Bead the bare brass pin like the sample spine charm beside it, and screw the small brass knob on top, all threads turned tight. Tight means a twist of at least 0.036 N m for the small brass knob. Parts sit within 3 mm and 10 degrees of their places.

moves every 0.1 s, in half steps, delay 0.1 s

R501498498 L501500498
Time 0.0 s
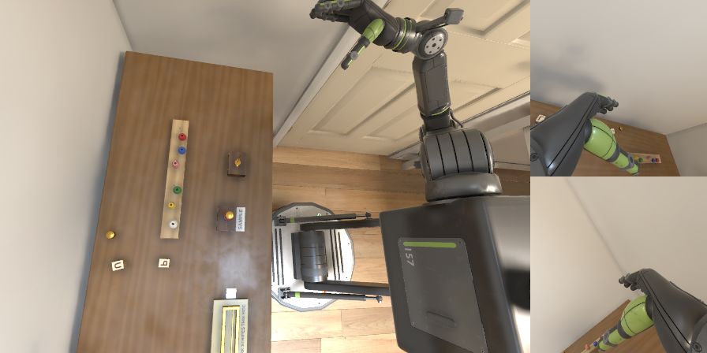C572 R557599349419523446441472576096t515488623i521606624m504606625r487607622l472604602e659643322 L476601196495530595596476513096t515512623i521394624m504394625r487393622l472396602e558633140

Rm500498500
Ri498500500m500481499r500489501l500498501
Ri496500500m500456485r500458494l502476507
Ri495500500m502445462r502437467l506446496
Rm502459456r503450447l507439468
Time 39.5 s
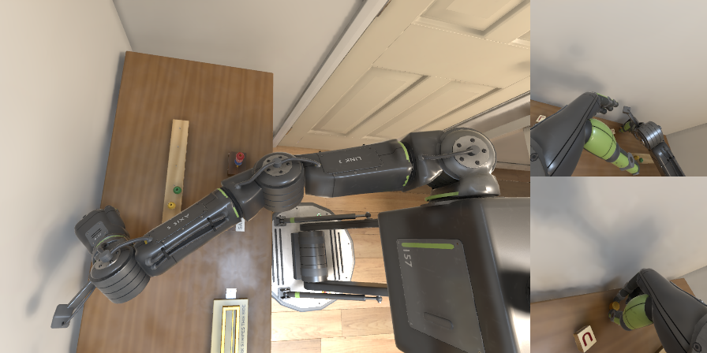C572 R449662253500600500426500567004t515532625i516559626m506544573r490541565l478539559e534614276 L476601195495530595596476513096t515512623i521394624m504394625r487393622l472396602e558633140

R510466507500498500500t501511497i501490497m500500497r500500497l501501497
R517446514497492501500m500500497r500500497
R529440522492484506500m500500497r500500497l500500498e499508584
R537444530487478507500t501509498m500500497r500500497l500500498
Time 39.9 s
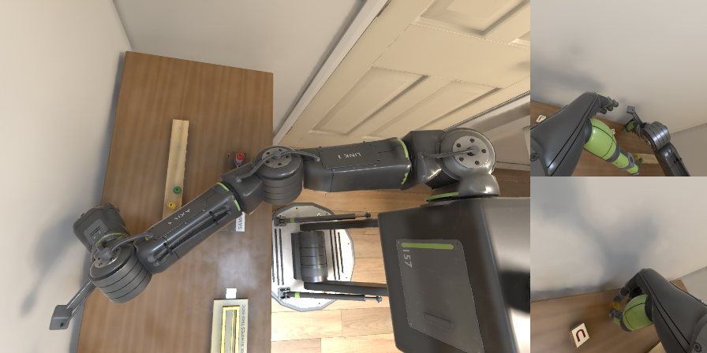C572 R451654254499600499423500564003t515533624i516559626m506544570r490541562l479540556e533614287 L476601195495530595596476513096t515512623i521394624m504394625r487393622l472396602e558633140

R541452536484474510500
R542458534482474511500m500500497r500501497l500501498
R542464534480474511500
R539468531478472510500t501510497m500500497r500501497l500501498
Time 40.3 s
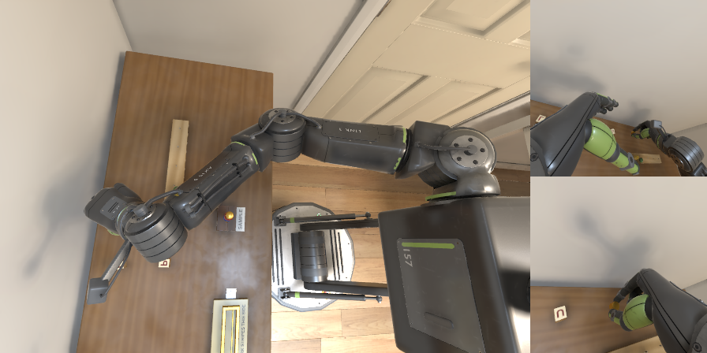C572 R459645261492599487413499549004t515533625i516558626m507544567r490541559l478541553e538620309 L476601195495530595596476513096t515512623i521394624m504394625r487393622l472396602e558633140

R538474533479472508500
R540476533479472506500m500501497r500501498l500501498
R540476533480470504500
R540478533480470504500
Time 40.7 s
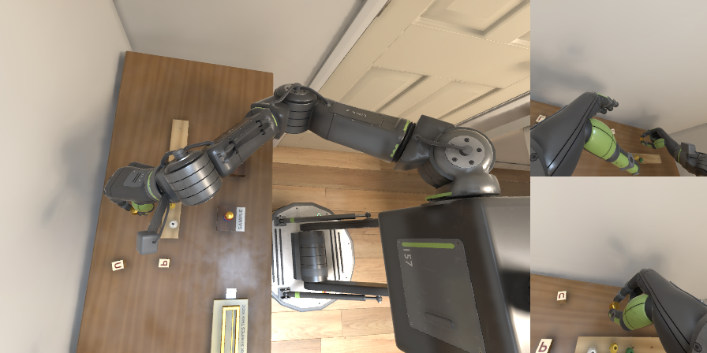C572 R468638268491594468404500526004t515533624i516558626m507545563r490542556l478542551e548623325 L476601195495530595596476513096t515512623i521394624m504394625r487393622l472396602e558633140

R539480535484468503500
R541480536489466501500e541492557
R544480535494466500500e536486551
R544482535498466499500
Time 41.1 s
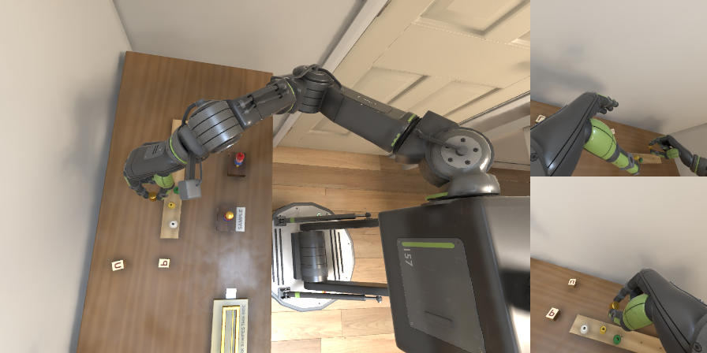C572 R477634275499591459400499502004t515533624i516558626m507545563r490542556l478542551e557622338 L476601196495530595596476513096t515512623i521394624m504394625r487393622l472396602e558633140

R544484535503466499500
R542486532508466500500
R543488530514466502500
R544488528516468503500
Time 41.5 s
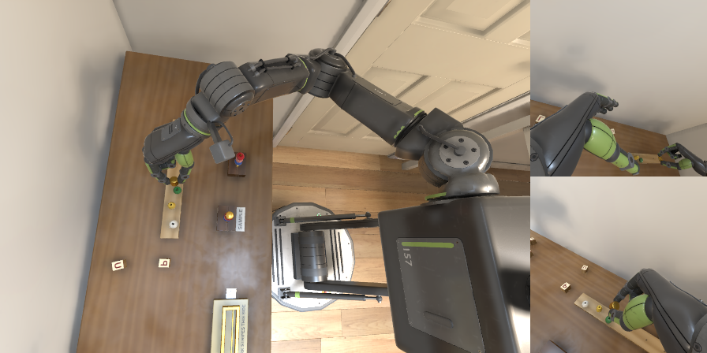C572 R486632282508593465403500477004t515533624i516558626m507545563r490542556l478542551e563619345 L476601196495530595596476513096t515512623i521394624m504394625r487393622l472396602e558633140

R544490528517470505500
R542492528520472508500
R544494528520472508500
R545496529520472508500
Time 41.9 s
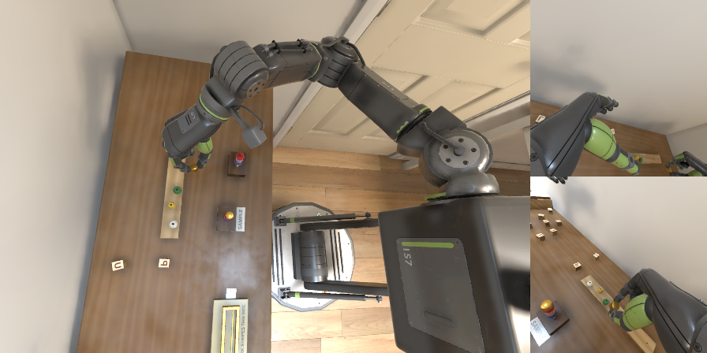C572 R495630289509598481410499456004t515533624i516558626m507545563r490542556l478542551e568615350 L476601196495530595596476513096t515512623i521394624m504394625r487393622l472396602e558633140

R547498529520474510500
R553502533519474512500
R560508535517474512500
R565514535513474510500
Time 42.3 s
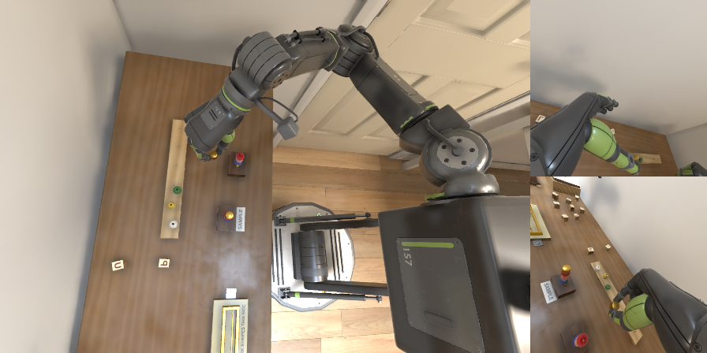C572 R506632297502600497420500440004t515533624i516558626m507545563r490542556l478542551e579611357 L476601196495530595596476513096t515512623i521394624m504394625r487393622l472396602e558633140

R556516524506482506500
R543518511502490501500
R525512501
R509504499
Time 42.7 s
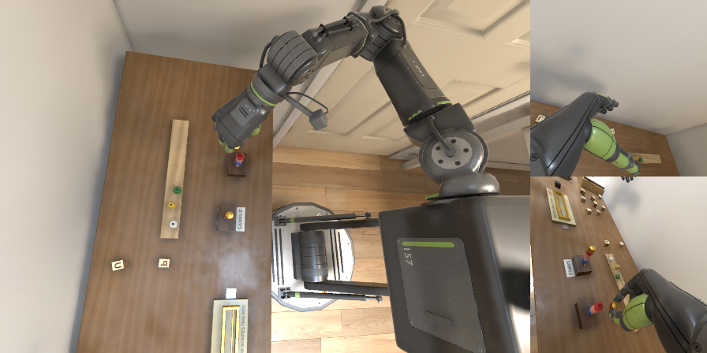C572 R515635300500600500427500432004t515533624i516558626m507545563r490542556l478542551e590604362 L476601196495530595596476513096t515512623i521394624m504394625r487393622l472396602e558633140

R503498499500500500500
hold
hold
R503498497
R504498495501500503500
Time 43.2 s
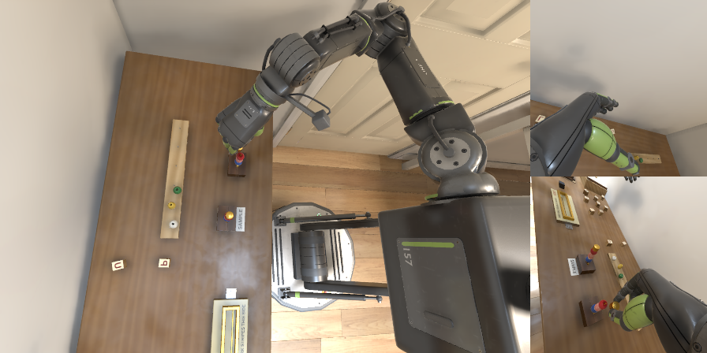C572 R516635300500600500427500432004t515533624i516558626m507545563r490542556l478542551e590604362 L476601196495530595596476513096t515512623i521394624m504394625r487393622l472396602e558633140

R507498492
R507500490
R507500490
R507502492
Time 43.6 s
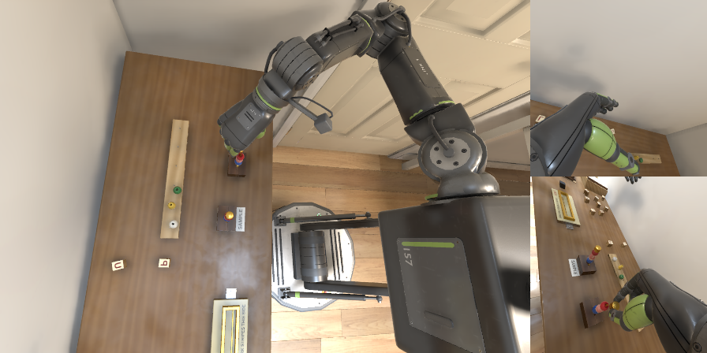C572 R516636299499600500427499432004t515533624i516558626m507545563r490542556l478542551e590604362 L476601196495530595596476513096t515512623i521394624m504394625r487393622l472396602e558633140

R506502494
R506504495
R503504497
R503506499
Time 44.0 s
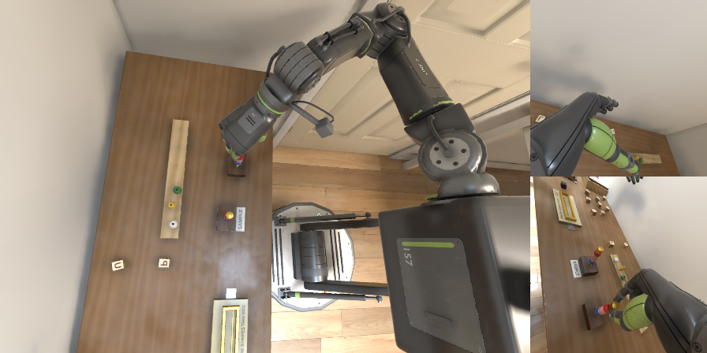C572 R517637298499600500427499432004t515533624i516558626m507545563r490542556l478542551e591604362 L476601196495530595596476513096t515512623i521394624m504394625r487393622l472396602e558633140

R503506499
R503506499
R503504499
hold
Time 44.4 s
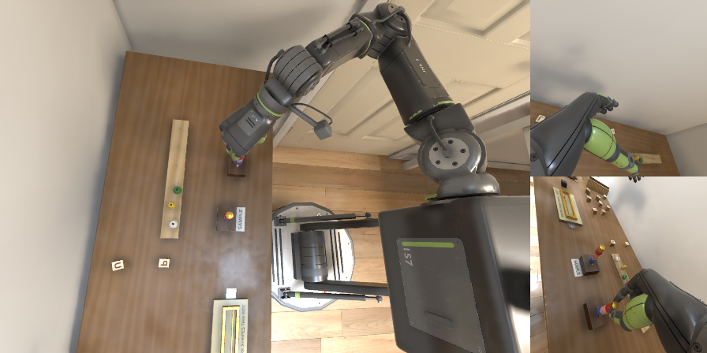C572 R517638298499600500427499432004t515533624i516559626m507545563r490542556l478542551e591604362 L476601196495530595596476513096t515512623i521394624m504394625r487393622l472396602e558633140

R503498499
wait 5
Rt500503499i500497499m500500501r500500501
Rt500498500i500502500m500500502l500500501
Rt500496500i500505500r500499502l500499502
